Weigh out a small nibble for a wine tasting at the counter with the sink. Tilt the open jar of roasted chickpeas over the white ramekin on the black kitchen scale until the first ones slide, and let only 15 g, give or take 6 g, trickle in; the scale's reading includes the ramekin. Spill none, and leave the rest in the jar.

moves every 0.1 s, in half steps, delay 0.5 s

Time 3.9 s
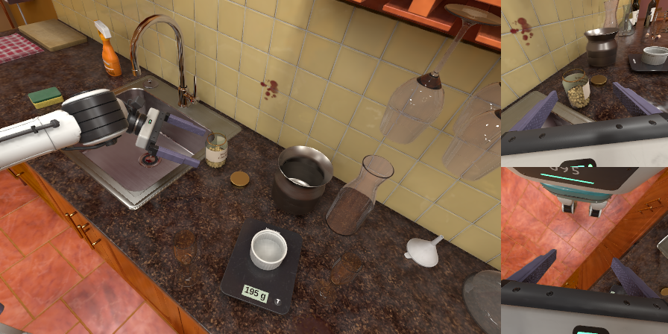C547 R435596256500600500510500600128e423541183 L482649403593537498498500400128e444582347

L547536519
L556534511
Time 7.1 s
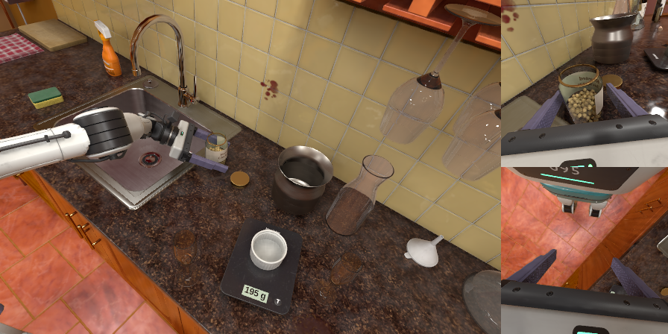C547 R435596256500600500510500600128e423541183 L503662409593537499499499400096e444592349

L500500500500500500496
hold
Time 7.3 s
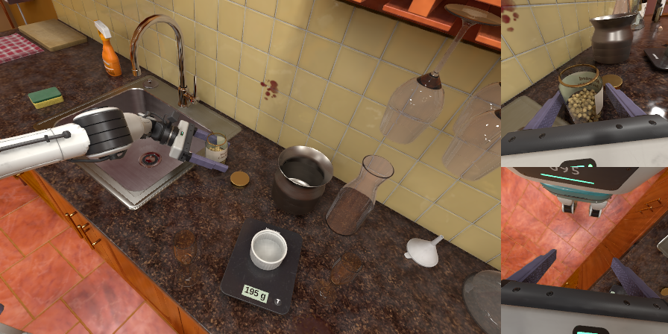C547 R435596256500600500510500600128e423541183 L503662409593537499499499400092e444592349

L500500500500500500496
hold
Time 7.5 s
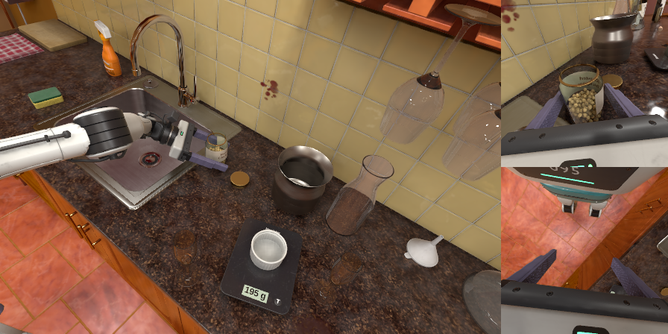C547 R435596256500600500510500600128e423541183 L503662409593537499499499400088e444592349

L500500500500500500496
hold
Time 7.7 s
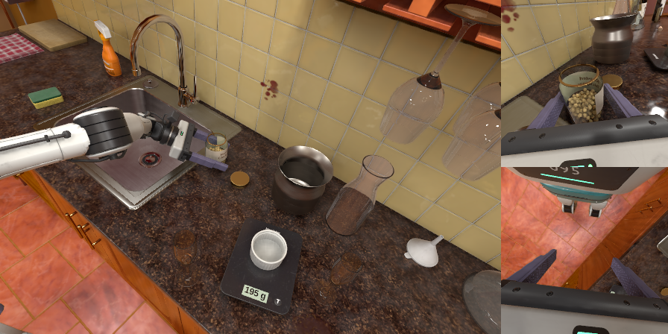C547 R435596256500600500510500600128e423541183 L503662409593537499499499400084e444592349

L500500500500500500496
hold
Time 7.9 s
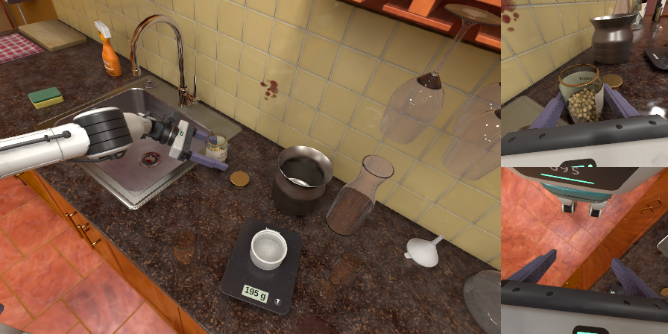C547 R435596256500600500510500600128e423541183 L503662409593537499499499400080e444592349

L500500500500500500496
hold
